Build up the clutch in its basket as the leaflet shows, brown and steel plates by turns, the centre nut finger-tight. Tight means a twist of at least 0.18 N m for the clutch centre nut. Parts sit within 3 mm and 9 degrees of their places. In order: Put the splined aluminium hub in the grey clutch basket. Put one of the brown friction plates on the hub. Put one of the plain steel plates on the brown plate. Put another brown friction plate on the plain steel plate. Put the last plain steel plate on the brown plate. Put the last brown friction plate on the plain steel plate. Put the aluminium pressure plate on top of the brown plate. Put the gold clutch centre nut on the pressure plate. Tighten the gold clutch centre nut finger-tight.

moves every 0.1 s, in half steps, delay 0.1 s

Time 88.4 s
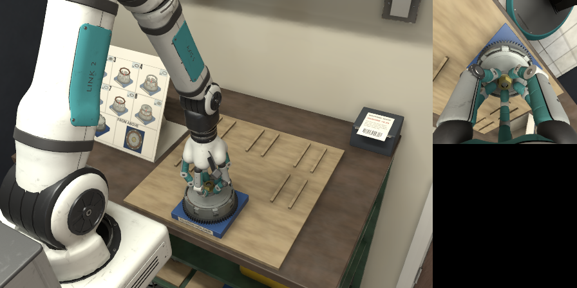C539 R484687442500600500421500562033t500476646i523492647m515520646r485520647l476492646e459535399

R500498498502398500500
R500498498502398500500
R501498496500396500500
R501498496500398500500r501499500
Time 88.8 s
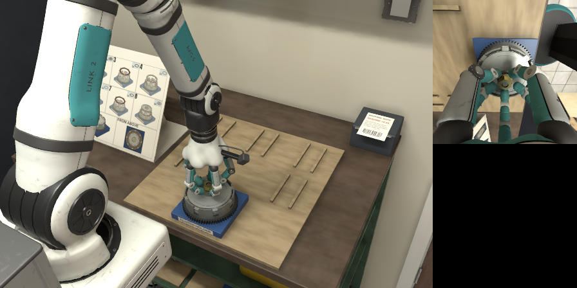C539 R484687442500600500402500479033t500476646i523492647m515520646r485520647l476492646e459535399

R500500498500420500500t500504500i496501500m498497500r503496500l503501500
R500500498500448500500t500505500i495502500r504496500l504501500
R500498498500474500500t500505500i495502500m497497500r504496500l504501500
R501498496502492500500t500505500i495502500m497497500r504495500l504501500
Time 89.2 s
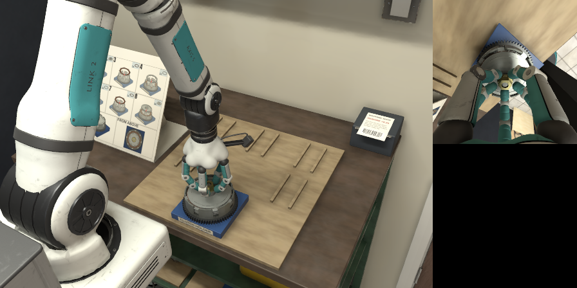C539 R484687442500600500431500428027t500479647i521493647m513518646r487517647l478493646e459535399

R501498496t500505500i500500499m497496500r501499499l504502500
R501498496500500500500t500500499i500500499r500500499l504502500
Rt500499499m501500500l504502500
Rt500504498i497501499m498497498r503496498l502501499
